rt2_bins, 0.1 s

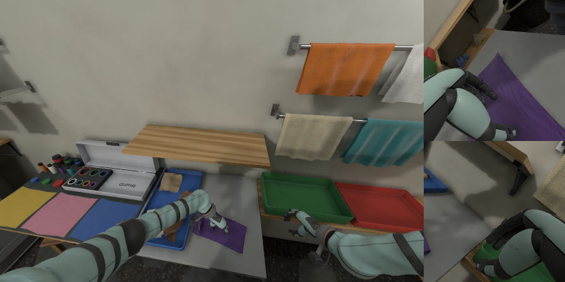R 385 -221 202, 19 31 -93, 94 22 26, 25, tips 13 21 104, 18 58 105, 4 58 105. L 410 28 16, 0 0 -100, 21 98 0, 28, tips 13 -11 104, 13 -68 105, 5 -36 62. Base. Head 9 36. Camera 86 12 768, 80 12 -59, 15 -99 0

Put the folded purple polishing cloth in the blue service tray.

0 128 128 128 128 128 128 176 128 128 128 128 128 128 128 128 128 128 128 127 128 128 128 166 128 128 128 128 128 128 128 128 128 128 128 128 128 128
